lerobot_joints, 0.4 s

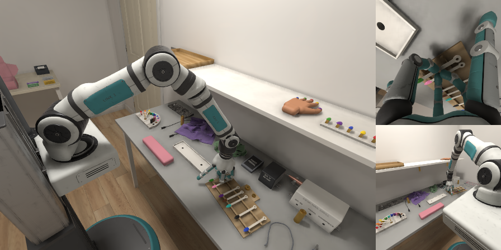R joints 31 55 89 0 36 74, 559 -304 34, 0 0 -100, -27 -96 0, 6, tips 0 -11 133, 105 -34 136, 7 9 133, -7 9 134, -108 -35 134. Torso joints 749. Base. Camera 17 -599 745, 58 59 -57, 73 -68 4
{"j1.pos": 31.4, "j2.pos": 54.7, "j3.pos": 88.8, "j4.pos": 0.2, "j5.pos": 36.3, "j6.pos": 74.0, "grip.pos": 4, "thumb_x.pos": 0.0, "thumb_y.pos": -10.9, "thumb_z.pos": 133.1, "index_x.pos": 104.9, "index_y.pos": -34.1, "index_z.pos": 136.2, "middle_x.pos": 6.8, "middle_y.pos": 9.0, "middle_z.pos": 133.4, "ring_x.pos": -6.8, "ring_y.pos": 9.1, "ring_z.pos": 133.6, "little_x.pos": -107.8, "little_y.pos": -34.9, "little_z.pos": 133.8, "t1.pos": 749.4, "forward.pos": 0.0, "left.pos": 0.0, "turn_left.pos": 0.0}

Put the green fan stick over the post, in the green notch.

{"j1.pos": 31.4, "j2.pos": 53.6, "j3.pos": 89.2, "j4.pos": 0.2, "j5.pos": 37.1, "j6.pos": 74.1, "grip.pos": 0, "thumb_x.pos": 0.0, "thumb_y.pos": -8.8, "thumb_z.pos": 131.5, "index_x.pos": 108.3, "index_y.pos": -34.6, "index_z.pos": 134.0, "middle_x.pos": 4.7, "middle_y.pos": 7.0, "middle_z.pos": 131.3, "ring_x.pos": -5.0, "ring_y.pos": 7.1, "ring_z.pos": 131.6, "little_x.pos": -103.5, "little_y.pos": -34.1, "little_z.pos": 136.5, "t1.pos": 749.4, "forward.pos": -0.1, "left.pos": -0.2, "turn_left.pos": 0.0}
